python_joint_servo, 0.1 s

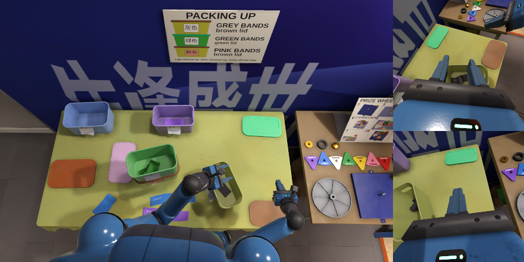R joints 53 -8 133 45 -93 133, 415 -398 994, 78 14 -62, 18 -98 0, 0. L joints -44 12 136 7 -98 157, 404 -140 1105, 46 -62 -64, -88 -41 -24, 45. Torso joints 682. Base. Camera 117 -47 2247, 38 5 -93, 15 -99 0
right.servo_j([0.924, -0.144, 2.318, 0.782, -1.627, 2.319])
right.gripper.move(0.000)
left.servo_j([-0.776, 0.205, 2.376, 0.124, -1.706, 2.742])
left.gripper.move(0.045)
torso.move(0.682)
base.move(0.000, 0.000, 0.000)

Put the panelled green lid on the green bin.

right.servo_j([0.921, -0.144, 2.319, 0.780, -1.626, 2.320])
left.servo_j([-0.774, 0.205, 2.376, 0.126, -1.706, 2.742])
base.move(0.008, -0.054, 0.006)
